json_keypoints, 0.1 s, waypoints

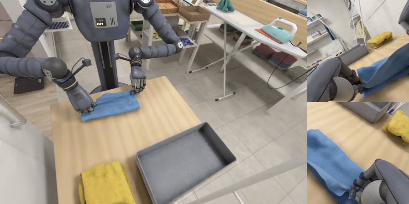R 476 -179 839, -28 22 -93, 95 20 -23, 0, tips 16 37 123, 22 49 125, 4 45 124, -12 47 122, -27 49 110. L 454 31 833, 51 -26 -82, -83 10 -54, 0, tips 14 -47 123, 22 -51 126, 4 -49 126, -12 -47 122, -28 -49 109. Base. Camera 929 -160 1389, -52 36 -77, 44 89 12
{"right": {"points": [509.6, -205.6, 951.3, 466.7, -181.1, 841.5, 485.7, -177.0, 836.8], "thumb": [16.3, 36.7, 122.8], "index": [21.9, 49.1, 125.3], "middle": [3.9, 44.7, 124.4], "ring": [-12.4, 47.1, 121.9], "little": [-27.2, 49.2, 109.5]}, "left": {"points": [392.9, 62.8, 931.5, 445.2, 32.3, 827.4, 461.9, 30.4, 838.3], "thumb": [13.9, -46.5, 123.0], "index": [21.9, -51.4, 126.0], "middle": [4.1, -48.9, 126.4], "ring": [-12.3, -46.6, 122.0], "little": [-27.7, -48.6, 109.2]}, "base": [0.0, 0.0, 0.000]}

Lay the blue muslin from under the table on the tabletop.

{"right": {"points": [494.8, -214.1, 943.3, 457.7, -188.0, 831.8, 477.0, -185.2, 827.8], "thumb": [20.3, 70.5, 104.4], "index": [17.5, 25.7, 113.2], "middle": [5.4, 35.3, 118.5], "little": [-27.1, 49.2, 109.5]}, "left": {"points": [405.9, 59.4, 931.5, 451.0, 28.3, 824.2, 468.3, 25.7, 834.2], "thumb": [20.3, -82.6, 100.6], "index": [18.5, -26.1, 112.6], "middle": [5.3, -36.1, 118.4], "little": [-27.6, -48.5, 109.2]}, "base": [0.2, 0.0, 0.000]}
